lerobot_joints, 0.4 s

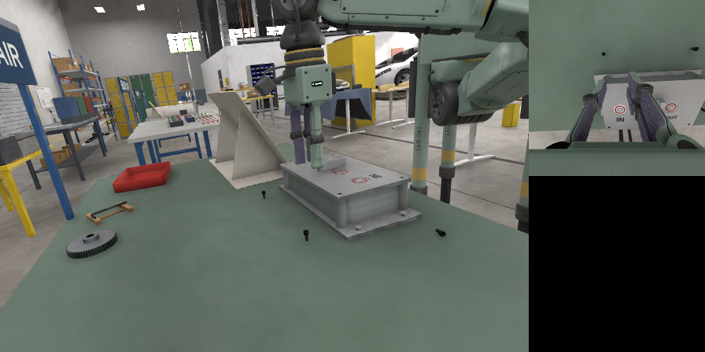R joints -43 109 73 100 68 102 -37, 685 -90 1006, 1 0 -100, -43 -90 0, 34. Torso joints 615. Base. Camera 1068 248 1139, -60 -74 -30, -75 65 -12
{"j1.pos": -43.2, "j2.pos": 109.2, "j3.pos": 72.8, "j4.pos": 100.5, "j5.pos": 67.7, "j6.pos": 102.0, "j7.pos": -37.3, "grip.pos": 28, "t1.pos": 614.6, "forward.pos": 0.0, "left.pos": 0.0, "turn_left.pos": 0.0}

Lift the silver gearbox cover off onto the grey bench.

{"j1.pos": -43.7, "j2.pos": 111.1, "j3.pos": 66.9, "j4.pos": 112.2, "j5.pos": 61.2, "j6.pos": 101.7, "j7.pos": -52.8, "grip.pos": 28, "t1.pos": 613.9, "forward.pos": 0.1, "left.pos": 0.0, "turn_left.pos": 0.0}
